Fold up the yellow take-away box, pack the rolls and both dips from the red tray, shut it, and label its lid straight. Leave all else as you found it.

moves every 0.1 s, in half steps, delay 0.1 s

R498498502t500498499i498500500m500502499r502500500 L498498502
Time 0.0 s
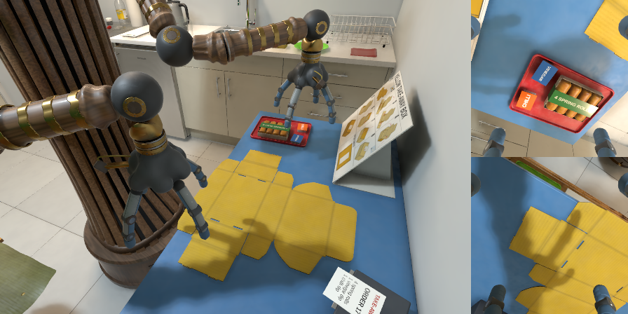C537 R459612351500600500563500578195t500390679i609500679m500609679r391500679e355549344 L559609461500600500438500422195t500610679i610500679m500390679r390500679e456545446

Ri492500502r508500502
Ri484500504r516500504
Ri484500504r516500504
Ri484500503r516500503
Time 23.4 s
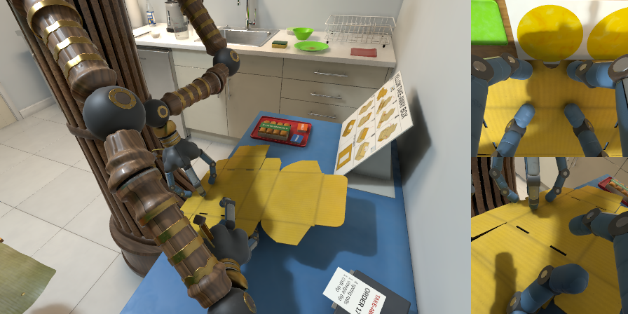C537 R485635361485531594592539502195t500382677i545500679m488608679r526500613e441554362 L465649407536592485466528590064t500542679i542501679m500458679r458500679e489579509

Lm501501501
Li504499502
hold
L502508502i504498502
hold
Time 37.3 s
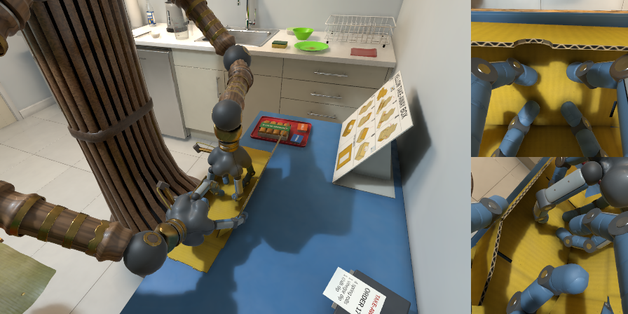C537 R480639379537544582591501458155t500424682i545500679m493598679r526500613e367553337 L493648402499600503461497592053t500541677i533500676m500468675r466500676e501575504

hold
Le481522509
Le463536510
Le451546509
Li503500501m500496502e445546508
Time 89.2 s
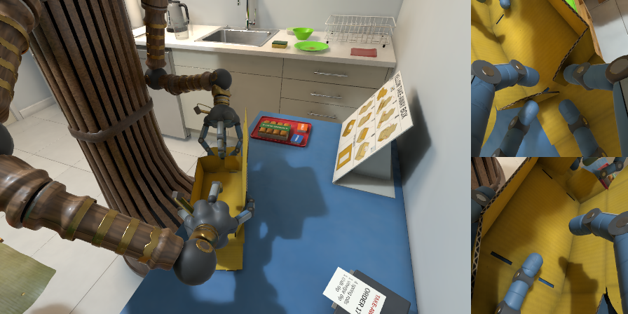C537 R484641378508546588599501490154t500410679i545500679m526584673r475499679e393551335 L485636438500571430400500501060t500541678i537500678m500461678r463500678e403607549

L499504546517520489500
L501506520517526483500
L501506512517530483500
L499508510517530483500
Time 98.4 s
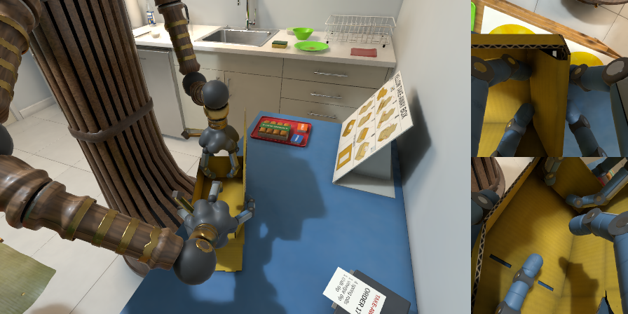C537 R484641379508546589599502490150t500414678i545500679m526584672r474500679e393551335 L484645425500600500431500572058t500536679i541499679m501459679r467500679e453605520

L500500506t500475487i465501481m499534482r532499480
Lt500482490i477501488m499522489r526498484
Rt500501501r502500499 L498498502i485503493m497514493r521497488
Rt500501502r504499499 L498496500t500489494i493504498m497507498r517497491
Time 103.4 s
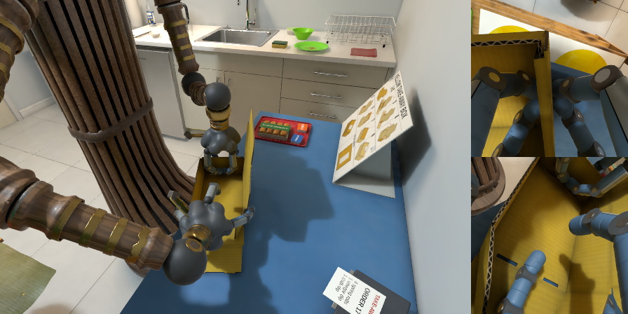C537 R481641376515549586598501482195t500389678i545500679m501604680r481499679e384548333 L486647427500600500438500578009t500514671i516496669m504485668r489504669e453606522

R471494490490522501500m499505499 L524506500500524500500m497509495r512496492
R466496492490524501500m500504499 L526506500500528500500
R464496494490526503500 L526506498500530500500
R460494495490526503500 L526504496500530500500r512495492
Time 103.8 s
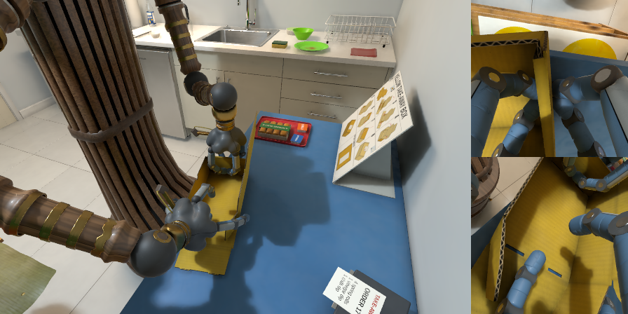C537 R476641373526555579595501468195t500389678i545500679m500609679r481499679e372545332 L491647426500600500451500587010t500514671i516496669m504485668r489504669e455605521

R460494499490526503500 L526504494500530500500
R458496501490528503500e430466503 L525504492500530500500
R458496505492526505500 L525502492500530498500i488505493
R460496505492524505500 L523502489500528498500
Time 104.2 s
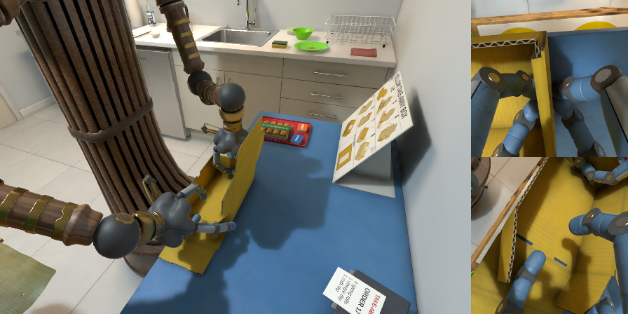C537 R468640372540562568586500449195t500389678i545500679m500609679r481499679e354538332 L496647425500600500472500596009t500514671i516496669m503485668r488504669e460603519

R461496507492522505500 L519502489500526500500
R463496510494520506500 L517502489498524500500e529490492
R469496510494516506500 L514500493498522500500
R475496508494514504500 L512500495500518500500
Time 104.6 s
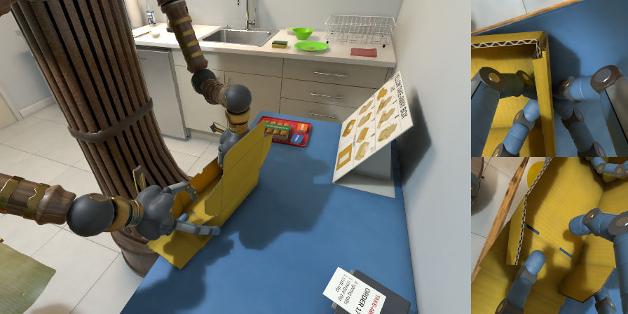C537 R460640373548567556576500435195t500389678i545500679m500609679r481499679e343529333 L501647422500600500491500600010t500514671i516496669m503485669r488504669e465601517

R482496505496510504500 L506500494500512500500
R486496503498506504500 L502500498500508500500
hold
R496498502 L500500502i488506493
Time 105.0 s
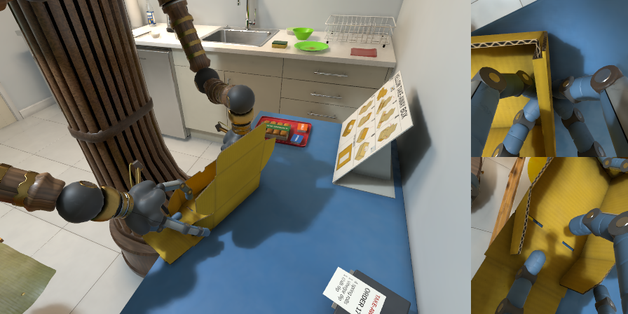C537 R456639374551571550570500429195t500389678i545500679m500609679r481499679e341522332 L503647420500600500501500600010t500514671i516496670m503485669r488504669e468600516

hold
L500500502
hold
Lr512494492
R502500504
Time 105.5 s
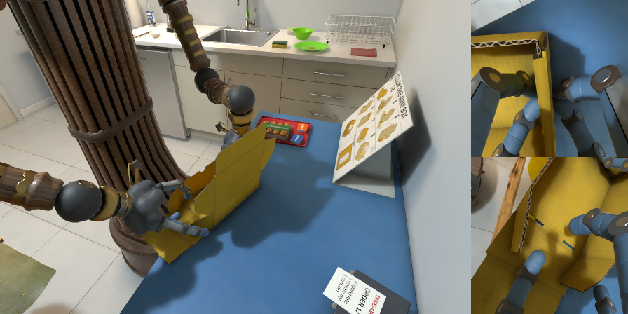C537 R456639373550571550570500429195t500389678i545500679m500609679r481499679e341522332 L503647420500600500501500600010t500514671i516496670m503485669r488504669e468600516

Lm498509495
R500500502
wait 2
Li487507492
R500498502 Lt500496498i494503497m499505498r506497497
R502498498498498500500 L498498502500498498500t500499500i499500500m500501500r501500500
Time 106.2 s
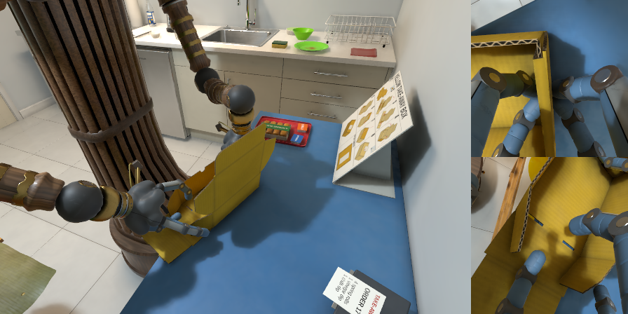C537 R456639374550571550570500429195t500389678i545500679m500609679r481499679e341522332 L503647420500600500501500600010t500514671i516496670m503485669r488504669e468600516

R504498496498496500500 L496496502502496498500t500501500i501500500m500499500r499500500
R504498494500494500500 L496496502502496498500t500501500i502500500m500498500r499500500
R504498496500494500500 L496494502502496496500t500502499r498500499
R504496496500496500500 L496492502504496496500t500502500i502500500m499497500r497500500
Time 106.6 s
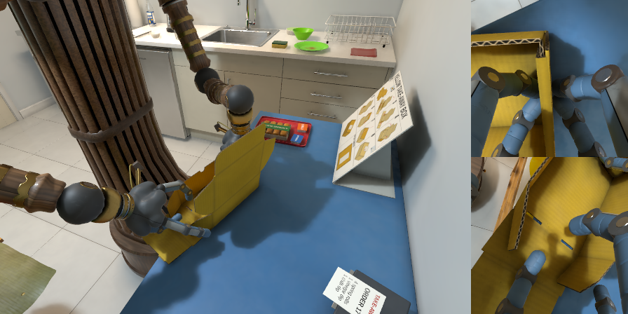C537 R457639372549571551572500430195t500389678i545500679m500609679r481499679e342523332 L502647420501600501499499600013t500516672i518496670m504483669r487504670e468600516

R504496496500496500500 L496492502504496496500t500516503i515502504m498484504r483498504
R504498496500496500500 L496494502t500527506i526503507m497474508r473497507
L496494504502498498500i522503506m498477507r475497506
L496496504502496498500t500512503i513502504m498487504r484498504
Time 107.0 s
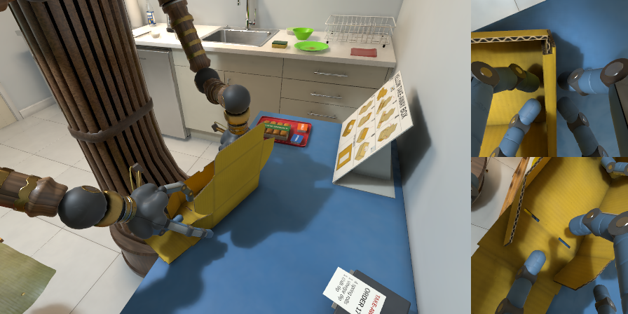C537 R458639371547571553574500433195t500389678i545500679m500609679r481499679e343524331 L502645420504600504496496600044t500533675i532497674m502469674r471502674e468599515

R500498502 L498500502m499495502
Re504500498 L498510502t500502501i502501501r496499501
L498516502i502501501m500498501r498499501
L498520502
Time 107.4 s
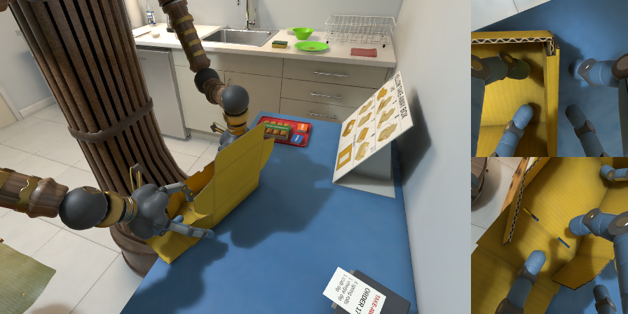C537 R458639371547571553574500433195t500389678i545500679m500609679r481499679e344524331 L501646420504600505494495600070t500545678i544499678m500455678r456500678e468599514

L500514502r499500501
Lm500498501
L500512504502500498500
Li502499502m500497502
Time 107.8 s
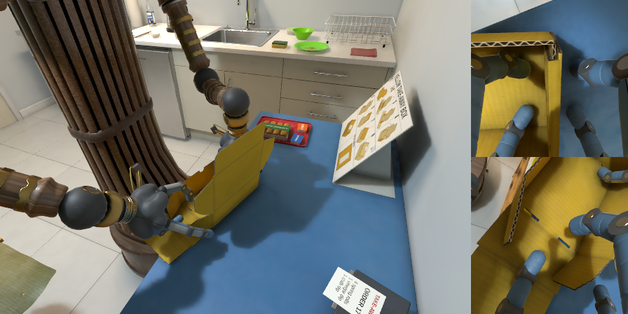C537 R458639371547571553574500433195t500389678i545500679m500609679r481499679e344524331 L501647420504600504495496600070t500545678i544501678m500456678r454500679e468599515

Li503499502
R498498504 L500512504m500496503
R494498506500504500500 L502512502502504496500i503498503
R489498509500508500500 L504512500502508496500m500495503
R485498515500510500500 L506512496502510498500i503498503m500494503
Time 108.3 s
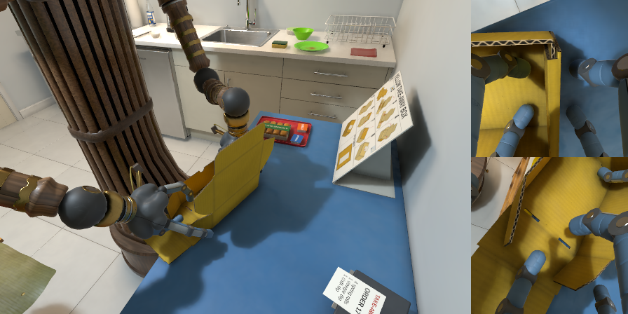C537 R457639371548571552573500432195t500389678i545500679m500609679r481499679e343523331 L501647420504600504496496600069t500545679i545501678m500457678r454500679e468599515

R487498515500512500500 L506514496502512496500i503498502m500493502
R489498511500510500500 L506514496502510496500i502497502m500492502
R493498508500506500500 L504514498
Lm500492502
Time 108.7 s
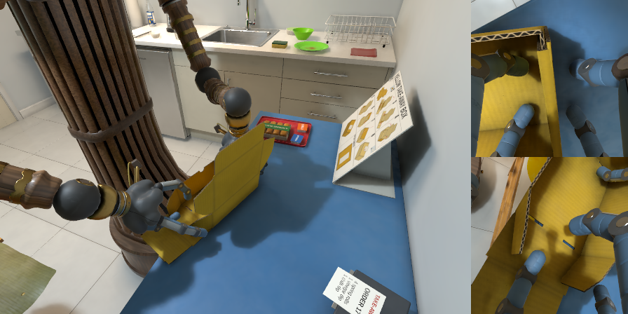C537 R455639374552571548568500427195t500389678i545500679m500609679r481499679e340521332 L502647419503600504504496600069t500545679i548501679m500457679r454500679e470598514

Li499496501m499491502
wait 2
L502506502i498495501
L502496502m499491502
L500490500i498496500
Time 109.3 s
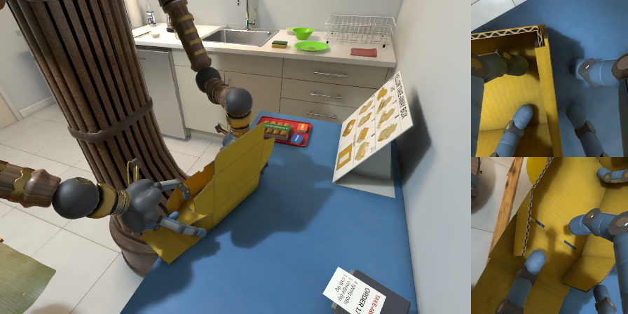C537 R455639374552571548567500426195t500389678i545500679m500609679r481499679e340521332 L503647419503600504505496600072t500545679i548500679m500454679r454500679e470598513

R498498502 L498486500500500496500i498499500
L498486502i499502499m500503500
L500492504i500503499m501506499
Lm501506498
